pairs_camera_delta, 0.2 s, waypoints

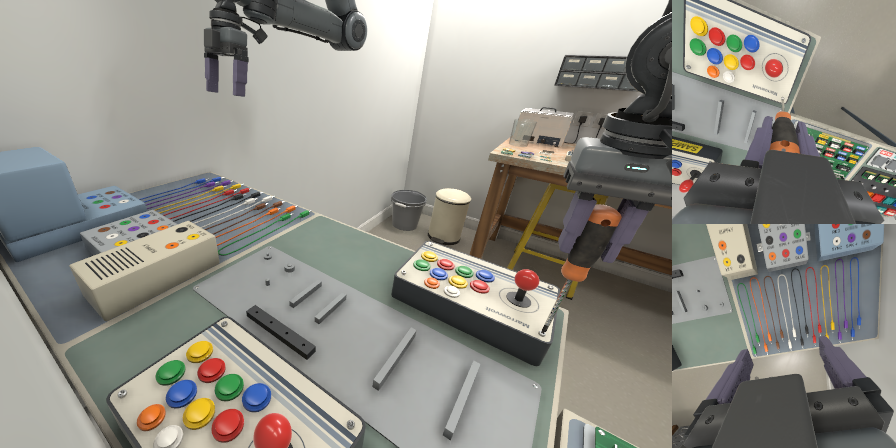R -265 -324 732, -14 93 35, -80 -31 51, 94. L 314 25 381, 0 86 51, 88 24 -40, 32. Base. Camera 400, 4 -88 -48

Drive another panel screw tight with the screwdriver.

R: position x=+0 y=+0 z=+0 | L: position x=-1 y=+0 z=+0 rotation rx=+1.2 ry=-25.0 rz=-13.6 grip=-9 | base forward=+0 left=+0 turn_left=+0.0
